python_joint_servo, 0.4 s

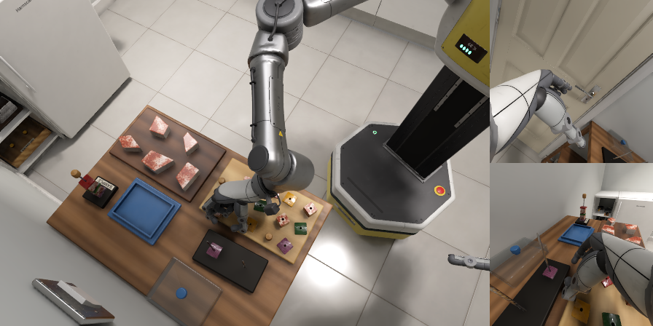R joints 76 35 -72 73 -146 77 -46, 817 -110 55, 50 27 -82, 48 -88 1, 20, tips 16 26 122, 17 76 124, 7 47 78, -11 43 69. L joints 18 17 -4 145 -3 -91 98, 582 282 240, 77 -52 -37, -55 -84 2, 104, tips 9 10 133, 25 -112 135, 7 -113 135, -11 -113 131. Torso joints 705. Camera 862 91 834, -22 -35 -91, -79 61 -5
right.servo_j([1.328, 0.606, -1.260, 1.272, -2.544, 1.337, -0.807])
right.gripper.move(0.020)
right.move_thumb(0.016, 0.026, 0.122)
right.move_index(0.017, 0.076, 0.124)
right.move_middle(0.007, 0.047, 0.078)
right.move_ring(-0.011, 0.043, 0.069)
left.servo_j([0.314, 0.304, -0.068, 2.523, -0.052, -1.588, 1.713])
left.gripper.move(0.104)
left.move_thumb(0.009, 0.010, 0.133)
left.move_index(0.025, -0.112, 0.135)
left.move_middle(0.007, -0.113, 0.135)
left.move_ring(-0.011, -0.113, 0.131)
torso.move(0.705)

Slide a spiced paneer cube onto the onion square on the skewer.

right.servo_j([1.244, 0.826, -1.265, 1.729, -2.639, 1.424, -0.592])
right.move_thumb(0.015, 0.026, 0.122)
right.move_middle(0.007, 0.047, 0.080)
right.move_ring(-0.011, 0.043, 0.071)
left.servo_j([0.313, 0.303, -0.070, 2.521, -0.055, -1.586, 1.713])
